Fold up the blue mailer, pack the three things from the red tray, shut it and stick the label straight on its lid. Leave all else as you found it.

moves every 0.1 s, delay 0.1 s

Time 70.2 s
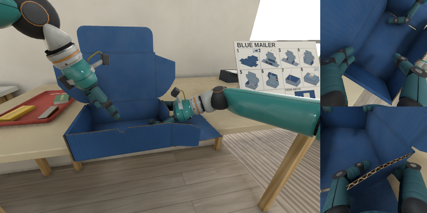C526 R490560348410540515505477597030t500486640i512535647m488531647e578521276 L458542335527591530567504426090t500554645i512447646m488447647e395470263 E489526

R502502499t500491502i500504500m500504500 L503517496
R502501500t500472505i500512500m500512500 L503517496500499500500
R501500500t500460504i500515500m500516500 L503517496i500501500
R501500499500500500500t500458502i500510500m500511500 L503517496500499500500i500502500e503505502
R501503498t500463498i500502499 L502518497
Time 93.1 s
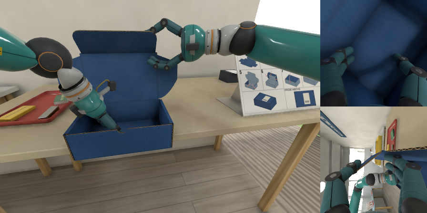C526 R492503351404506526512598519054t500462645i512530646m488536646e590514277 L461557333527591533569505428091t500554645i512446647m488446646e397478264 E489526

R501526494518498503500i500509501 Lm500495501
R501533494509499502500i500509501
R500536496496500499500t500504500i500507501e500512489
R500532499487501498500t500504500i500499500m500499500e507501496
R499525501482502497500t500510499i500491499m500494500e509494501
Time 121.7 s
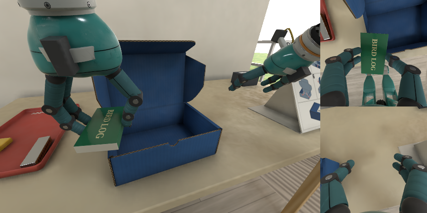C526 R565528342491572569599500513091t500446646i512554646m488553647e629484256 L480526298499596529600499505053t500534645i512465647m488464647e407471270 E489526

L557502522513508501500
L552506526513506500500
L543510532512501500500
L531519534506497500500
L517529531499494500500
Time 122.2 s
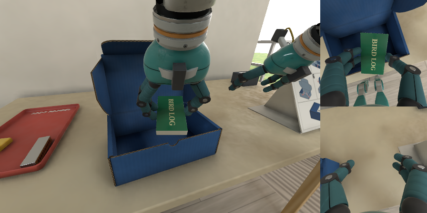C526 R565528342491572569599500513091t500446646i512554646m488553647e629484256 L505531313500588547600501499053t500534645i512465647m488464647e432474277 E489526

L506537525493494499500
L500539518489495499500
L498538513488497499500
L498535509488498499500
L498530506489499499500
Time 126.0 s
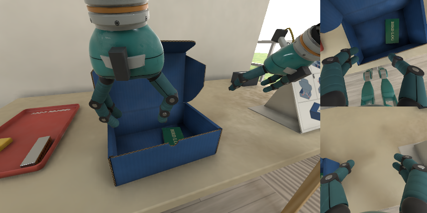C526 R565528342491572569599500513091t500446646i512554646m488553647e629484256 L480527299500596527600500499069t500544646i512457647m488457646e404470268 E489526

L435500481489497500500
L434503488491497500500
L435507496494497501500
L437510503497497501500
L438512509499497500500
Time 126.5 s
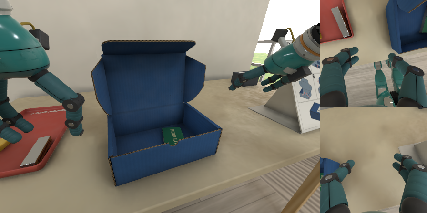C526 R565528342491572569599500513091t500446646i512554646m488553647e629484256 L445529292499599513600500504069t500544646i512457647m488457646e379468247 E489526

L439514514501496500500
L440516516502496501500
L441516517502496501500
L442516517502497501500
L442515517503497501500
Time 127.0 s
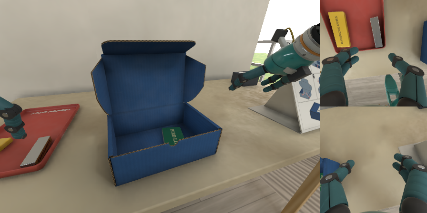C526 R565528342491572569599500513091t500446646i512554646m488553647e629484256 L412536300498599514599501511069t500544646i512457647m488457646e369468232 E489526

L442515516503496500500
L451513514503497500500
L474507508502498501500
L493501502
L500499500
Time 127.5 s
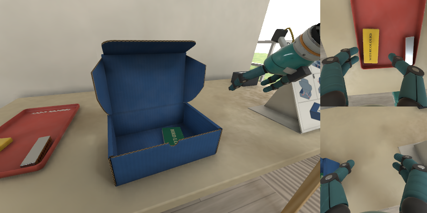C526 R565528342491572569599500513091t500446646i512554646m488553647e629484256 L389542307497598517599501516069t500544646i512457647m488457646e367470228 E489526

hold
L501505500t500502500i500498500m500498500
L502518502
L503528503e504511507
L502527503500501500500
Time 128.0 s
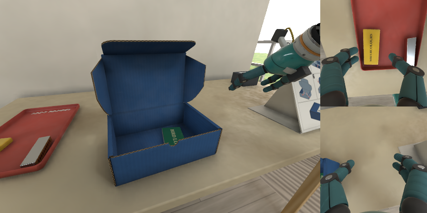C526 R565528342491572569599500513091t500446646i512554646m488553647e629484256 L390547307496598518599501516072t500545646i512456647m488456646e368473229 E489526

L502521503
L505516502
L505509503
L503508502
L501506501
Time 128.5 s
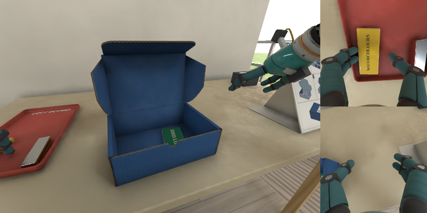C526 R565528342491572569599500513091t500446646i512554646m488553647e629484256 L392556309496598518599501515073t500545646i512455647m488456646e369477232 E489526

L500504500
Lm500500501
hold
hold
Lt500495500i500505500m500506501
hold
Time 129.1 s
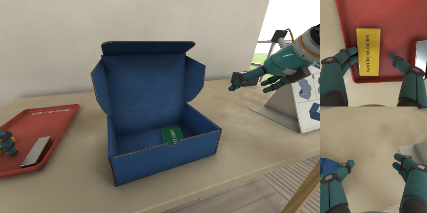C526 R565528342491572569599500513091t500446646i512554646m488553647e629484256 L392557309495598517599502515073t500545646i512455647m488455646e370477232 E489526

hold
Lt500495500i500505500
Lt500495500i500505500
Lt500495500i500505500
Lt500495500i500505500m500501501
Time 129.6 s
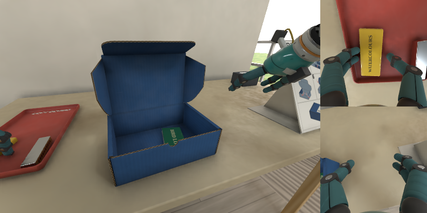C526 R565528342491572569599500513091t500446646i512554646m488553647e629484256 L391557309495598517599503515061t500538646i512462647m488457646e370477232 E489526

Lt500495500i500505500
Lt500495500i500505500
Lt500495499i500506499m500501500
Lt500494499i500506499
Lt500497499i500502499m500502500
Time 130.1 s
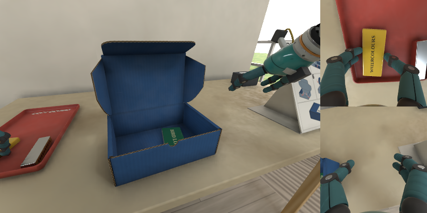C526 R565528342491572569599500513091t500446646i512554646m488553647e629484256 L392557309495598517599502515053t500532646i512467647m488456646e370477232 E489526

Lt500493498i500506499m500507500
Lt500488497i500510498m500511500
L500497499t500487497i500512498m500512500
L502483496500500498500i500513497m500512500
L506465493t500488497i500516497
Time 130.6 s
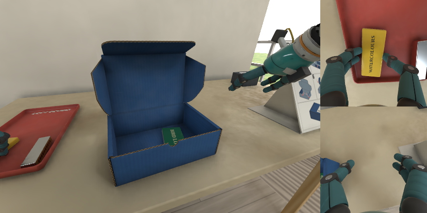C526 R565528342491572569599500513091t500446646i512554646m488553647e629484256 L392556308496598517599502515046t500528645i512466647m488464646e369475231 E489526

L516453489500501499500t500487497i500517497m500505500
L530456485499502500500
L547468484497503500500
L559479483497504499500
L564485483497504499500
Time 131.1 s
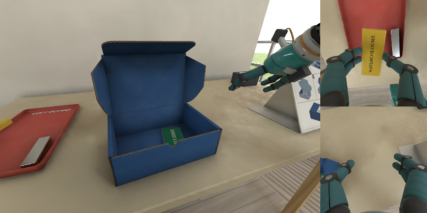C526 R565528342491572569599500513091t500446646i512554646m488553647e629484256 L408536301497599516599501512045t500528645i512467647m488465646e369468232 E489526

L562487483497504500500e515499529
L564487483497504500500
L564488484498504499500
L564489489501504499500
L563491494504504500500
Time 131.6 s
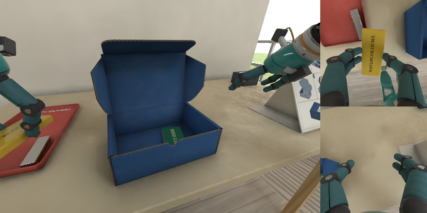C526 R565528342491572569599500513091t500446646i512554646m488553647e629484256 L442528292499599513600500505045t500528645i512467647m488465646e380469250 E489526

L562494501509505500500
L561498508514505499500
L559501515517505499500
L555505522519503499500
L546510530517500499500
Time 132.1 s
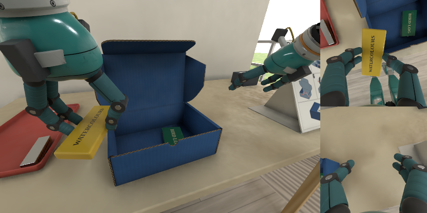C526 R565528342491572569599499513091t500446646i512554646m488553647e629484256 L476526297501594535600500496045t500528645i512467647m488465646e404473268 E489526

L533518534511496499500
L519528532503494500500
L507536527495493500500
L500539520490494499500
L498538514488496499500
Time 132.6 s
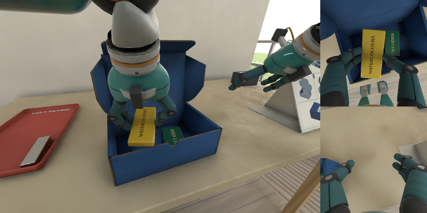C526 R565528342491572569599500513091t500446646i512554646m488553647e629484256 L488540313497591541600500505045t500528645i512467647m488465647e418482272 E489526

L498535509487499499500
L498531506488500499500
L498523505491499500500
L499515503495498500500
hold
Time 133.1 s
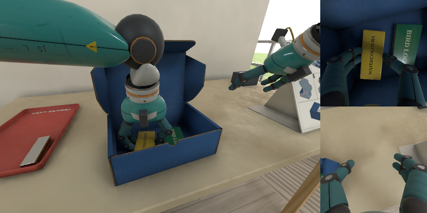C526 R565528342491572569599500513091t500446646i512554646m488553647e629484256 L488556316497598522600501508045t500528645i512467647m488465647e423489272 E489526

L500503500
hold
hold
L500500500
hold
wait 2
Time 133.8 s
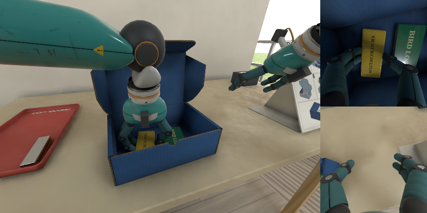C526 R565528342491572569599500513091t500446646i512554646m488553647e629484256 L488556316497598521600501509045t500528645i512467647m488465646e423489272 E489526

L500500500500500500500
Lt500488497m500506498
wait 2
Lt500490498i500513498m500504500
Lt500496499i500505499m500501500
Lt500501500i500499500m500499500
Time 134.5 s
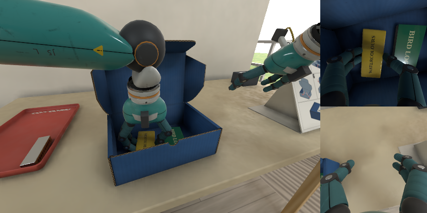C526 R565528342491572569599500513091t500446646i512554646m488553647e629484256 L488556316497598522600501509045t500529645i512467647m488465646e423489272 E489526

Lt500502500i500498500m500498500
Lt500503500i500497500m500497500
Lt500504500i500496500m500496500
Lt500509500i500494500m500495500
Li500497500m500498501
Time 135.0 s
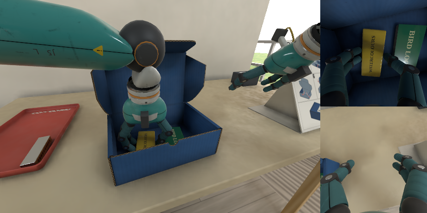C526 R565528342491572569599500513091t500446646i512554646m488553647e629484256 L488556316497598521600501509053t500533646i512463647m488462646e423489272 E489526

Lm500500501
hold
L500498499
L501486494504501499500m500502500
L501470487509502499500m500501500
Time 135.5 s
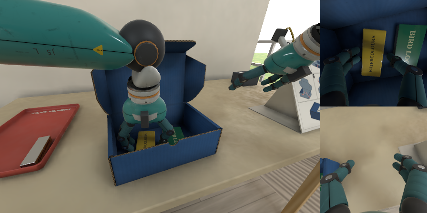C526 R565528342491572569599500513091t500446646i512554646m488553647e629484256 L488556316497598522600501509062t500540646i512461647m488461647e422488272 E489526

L498456480511505500500
L495450474509507500500
L484454470504505500500
L469463468498503500500
L455475470491499500500
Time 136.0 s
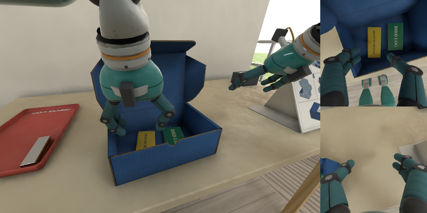C526 R565528342491572569599500513091t500446646i512554646m488553647e629484256 L483532303500593536600499500062t500540646i512461647m488461647e407475269 E489526

L444487474485495500500
L440498482484493500500
L437505491487491500500
L439511502492490500500
L442516512496490500500
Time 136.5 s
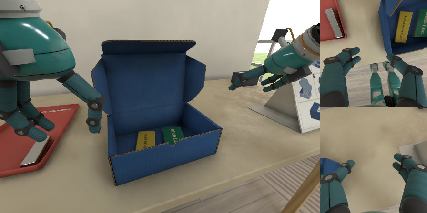C526 R565528342491572569599500513091t500446646i512554646m488553647e629484256 L452529293498599515599500512062t500540646i512461647m488461647e383472253 E489526

L446520520499490501500
L448523525502490501500
L450523526503490501500
L453522525503490501500
L469515516503494501500
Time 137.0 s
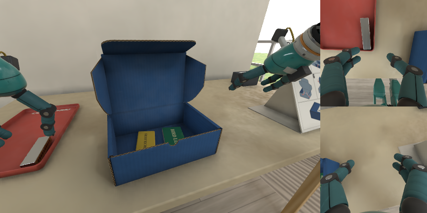C526 R565528342491572569599500513091t500446646i512554646m488553647e629484256 L424540305495599515596500530062t500540646i512461647m488461647e375475242 E489526

L489506506
hold
hold
hold
L500500500
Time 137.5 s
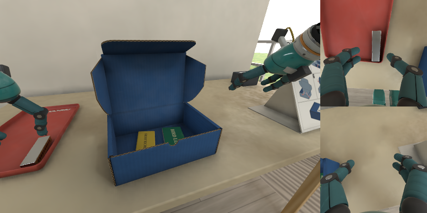C526 R565528342491572569599500513091t500446646i512554646m488553647e629484256 L419542308494598517594500533062t500540646i512461647m488461647e375475241 E489526

L500506501t500495500i500505500m500505500
L499518503
L498527504i500505500
L498526505t500497499i500503499m500503499
L497519503t500499500m500501500
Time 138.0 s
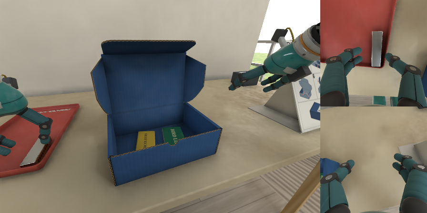C526 R565528342491572569599500513091t500446646i512554646m488553647e629484256 L418552309494598517594501533052t500535645i512466647m488466647e376480242 E489526

L496512500
L493506498
L491506497
L491508498
L493510499t500495500
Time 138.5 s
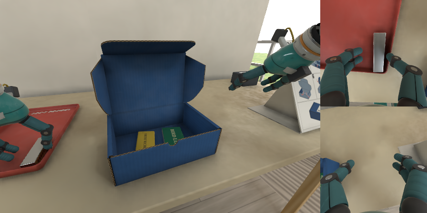C526 R565528342491572569599500513091t500446646i512554646m488553647e629484256 L416554310495598518595499532056t500540646i512467646m488466647e375481241 E489526

L494512499t500493500
Lt500492500
Lt500491500
Lt500490500
Lt500490500
L495504498t500495500i500502500m500503499
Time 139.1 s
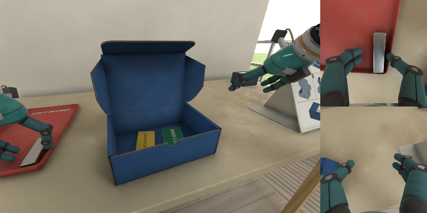C526 R565528342491572569599500513091t500446646i512554646m488553647e629484256 L416555310497598519595497531055t500539645i512467646m488466647e375482240 E489526

L499490497t500492500i500505500m500506499
L503476496t500487498i500509499m500510498
L508465497t500499500i500498500m500498500
L508470497m500495501
L505485498
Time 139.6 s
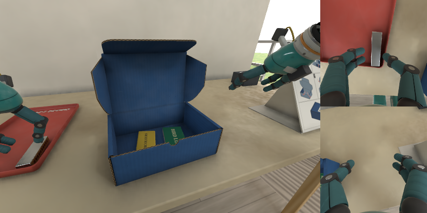C526 R565527342491572569599500513091t500446646i512554646m488553647e629483256 L418544308494598518595500533043t500531645i512471646m488471646e375476241 E489526

L501497500
hold
hold
L497513501e501502501
L494526503500501500500
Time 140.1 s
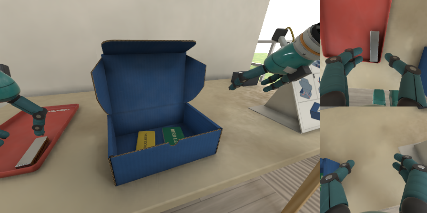C526 R565528342491572569599500513091t500446646i512554646m488553647e629484256 L418543308494598517594500533051t500535645i512466646m488467647e375476241 E489526

L494529504
L495524503500501500500
L495515501
L495508499
L493508498
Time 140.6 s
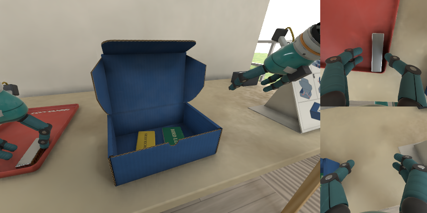C526 R565528342491572569599500513091t500446646i512554646m488553647e629484256 L416553310494598517595500531051t500535645i512466646m488467647e375480241 E489526

L493509498
L493512499t500498501
L494514499t500496501
L495514499
Lt500495501
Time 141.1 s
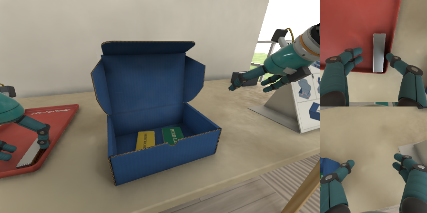C526 R565528342491572569599500513091t500446646i512554646m488553647e629484256 L415554310497598519595497530054t500538645i512466646m488467647e374480240 E489526

Lt500494501
hold
L495511499
L497499497
L500485496
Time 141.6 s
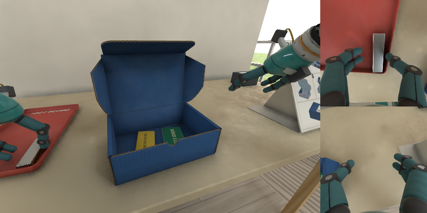C526 R565528342491572569599500513091t500446646i512554646m488553647e629484256 L414553309497598518595498531052t500536646i512466646m488467647e374480240 E489526

L505471496t500495501
L508465496t500501500
L505478497t500503500
Lt500503499
hold
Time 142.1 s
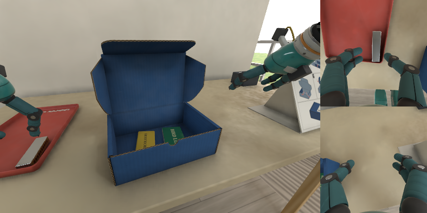C526 R565527342491572569599500513091t500446646i512554646m488553647e629484256 L417542307494598517595501532051t500534646i512466646m488467647e374474240 E489526

hold
hold
hold
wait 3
L499515502
L499527504
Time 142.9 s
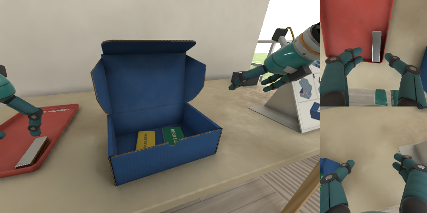C526 R565528342491572569599500513091t500446646i512554646m488553647e629484256 L417544308494598517595501531051t500535645i512466646m488467647e374476240 E489526

L498529505
L498523504
L496515501
L496508500
L493508498
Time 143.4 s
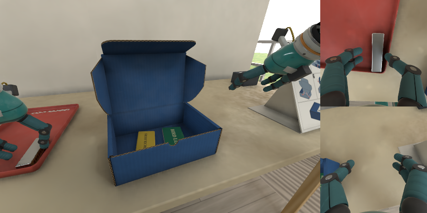C526 R565528342491572569599500513091t500446646i512554646m488553647e629484256 L415554310495598518595500531052t500535645i512466646m488467647e375480241 E489526

L492510498
L493512499t500498501
L494514499
L494515499t500496502
Lt500495502
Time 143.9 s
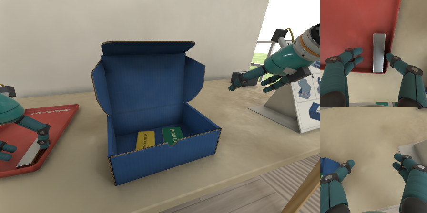C526 R565528342491572569599500513091t500446646i512554646m488553647e629484256 L414554310497598519595497530054t500537645i512466646m488467647e374481240 E489526

hold
Lt500494501
L495512499t500495501
L497500498
L501486496t500494501
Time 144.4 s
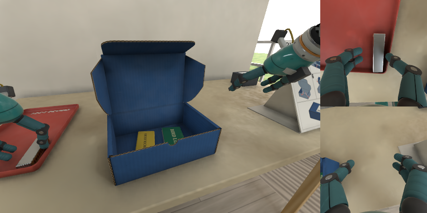C526 R565528342491572569599500513091t500446646i512554646m488553647e629484256 L414553309497598518595497531053t500537646i512466646m488467647e374480239 E489526

L505472496
L507465497t500500499
L504479497t500503499
L501494499
hold
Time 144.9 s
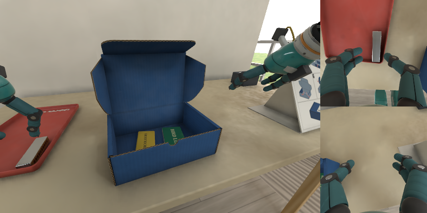C526 R565527342491572569599500513091t500446646i512554646m488553647e629483256 L416542307494598517595501532050t500534646i512466646m488467647e374475240 E489526

hold
L510506506496500499500
L519512512493500498500
L522515514493500498500
L519516513494500498500
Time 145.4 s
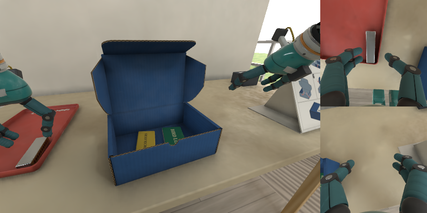C526 R565528342491572569599500513091t500446646i512554646m488553647e629484256 L423546311496599510595501531051t500535645i512466646m488467647e380478247 E489526

L513518509496500498500
L507519505498500499500
L502513501
L500505500
Lm500499500
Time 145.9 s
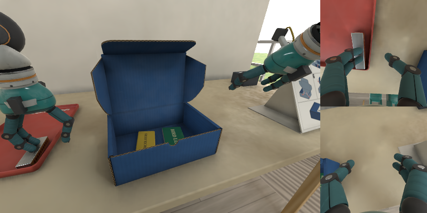C526 R565528342491572569599500513091t500446646i512554646m488553647e629484256 L427552314497600506595501531051t500535645i512466646m488467646e384482252 E489526

hold
hold
L497503499m500499501
L494502498
L492502498500500499500
L492502498m500496502
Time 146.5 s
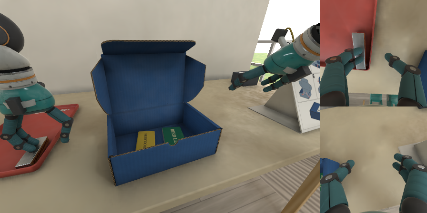C526 R565528342491572569599500513091t500446646i512554646m488553647e629484256 L425552314497600505595501531050t500535645i512466646m488469646e383482251 E489526

L492502498m500495502
L492502497m500494502
L492502497m500493501
L492502498m500493501
Lm500493501
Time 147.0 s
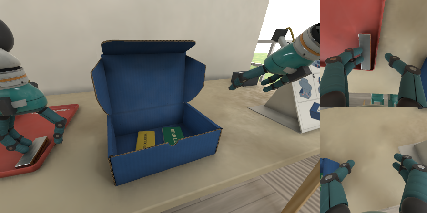C526 R565528342491572569599500513091t500446646i512554646m488553647e629484256 L422552313498600505595501531051t500535645i512466646m488467646e382482249 E489526

L498502499m500496501
Lm500502500
hold
L499500500501500500500m500504499
L495503496506500502500
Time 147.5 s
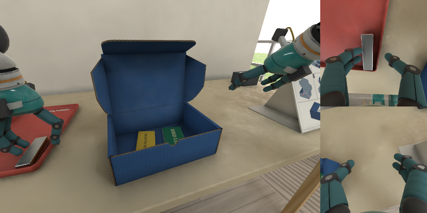C526 R565528342491572569599500513091t500446646i512554646m488553647e629484256 L421553312498600505595500531052t500535645i512466646m488464647e381482248 E489526

L491504492510500504500
L489504491508501503500
L489502493504501501500
L490503496
L490505497
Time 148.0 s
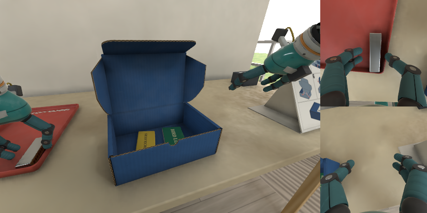C526 R565528342491572569599500513091t500446646i512554646m488553647e629484256 L416554309494598517595500531052t500535645i512466646m488466647e375481241 E489526

L490507497
L491510497
L493510498499499501500t500495500
L494510498t500493500
Lt500491500
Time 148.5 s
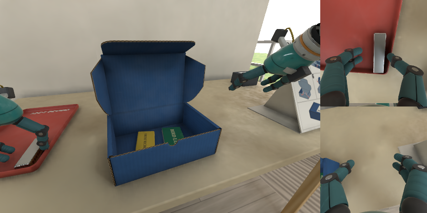C526 R565528342491572569599500513091t500446646i512554646m488553647e629484256 L414555309496598518595498530057t500541645i512466646m488466647e374481239 E489526

Lt500490500
L495508498t500489500
L497503498t500488500
L499497498t500487500
L498497498
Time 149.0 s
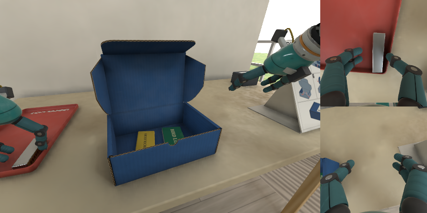C526 R565528342491572569599500513091t500446646i512554646m488553647e629484256 L414554309496598517595499531051t500534646i512466646m488466647e374480239 E489526

L496499499
L494500498
L494501498t500499499
L496502499t500501499
L497504500t500502500
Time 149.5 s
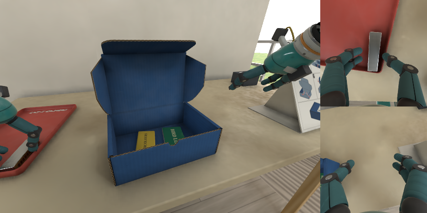C526 R565528342491572569599500513091t500446646i512554646m488553647e629484256 L412554308494598517595500531047t500530645i512466646m488466647e373480238 E489526

L498507501t500502500
L500510501t500502500
Lt500503500
Lt500505501
Lt500506502
